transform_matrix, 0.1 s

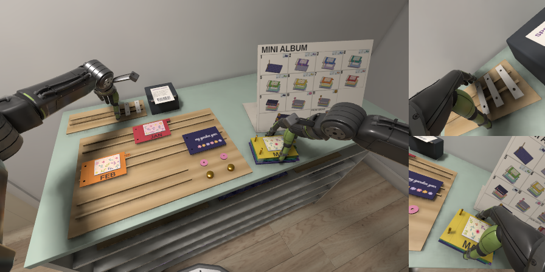R 511 -186 835, -5 20 -98, 98 18 -1, 86, tips 15 -4 125, 23 98 127, 6 96 125, -10 43 56, -22 42 51. L 654 429 829, -6 9 -99, -86 -51 0, 96, tips 15 12 123, 21 -106 124, 4 -106 126, -12 -107 122, -28 -105 102. Base. Head 6 46. Camera 103 8 1277, 69 7 -72, 10 -100 0
right matrix: -0.173 0.984 -0.048 0.511 0.964 0.179 0.198 -0.186 0.204 -0.012 -0.979 0.835; gripper: 0.086; thumb: 0.015 -0.004 0.125; index: 0.023 0.098 0.127; middle: 0.006 0.096 0.125; ring: -0.010 0.043 0.056; little: -0.022 0.042 0.051
left matrix: 0.506 -0.860 -0.058 0.654 -0.856 -0.509 0.089 0.429 -0.106 0.004 -0.994 0.829; gripper: 0.096; thumb: 0.015 0.012 0.123; index: 0.021 -0.106 0.124; middle: 0.004 -0.106 0.126; ring: -0.012 -0.107 0.122; little: -0.028 -0.105 0.102
base: 0.000 0.000 0.000
head: 0.100 0.799

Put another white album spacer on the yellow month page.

right matrix: -0.174 0.984 -0.048 0.511 0.964 0.180 0.198 -0.186 0.203 -0.011 -0.979 0.835; gripper: 0.072; thumb: 0.015 0.006 0.127; index: 0.023 0.096 0.127; middle: 0.006 0.091 0.125; ring: -0.010 0.042 0.056
left matrix: 0.505 -0.861 -0.062 0.654 -0.856 -0.509 0.089 0.429 -0.108 0.008 -0.994 0.822
